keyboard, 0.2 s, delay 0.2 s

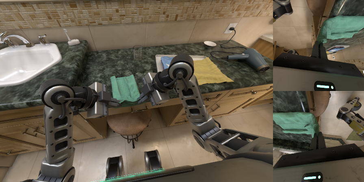R 17 338 231, -50 86 8, 32 27 -91, 3. L -77 339 214, 57 76 33, -16 -29 94, 3. Base. Head -8 50. Camera 430, 0 77 64, 100 0 0

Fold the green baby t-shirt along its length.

R> a5 r9 w17 k1 x3 L> a4 r9 w17 k1 z2
